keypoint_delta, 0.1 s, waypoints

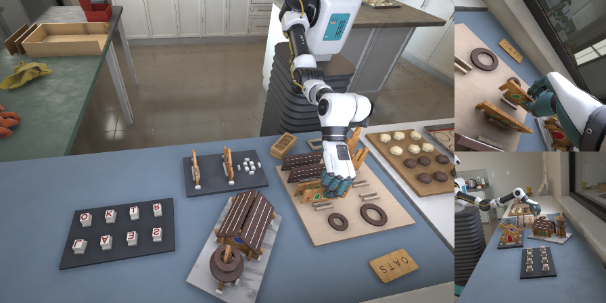R 298 534 404, -18 98 -13, 26 -8 -96, 2, tips 15 39 124, 21 57 124, 4 56 123, -10 40 66, -21 39 59. Base. Camera 624, 3 70 71, 100 -4 0

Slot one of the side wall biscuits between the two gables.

R430460520501500496499500504t500513495i500495498m500495498r500500500l500500500 B500500500
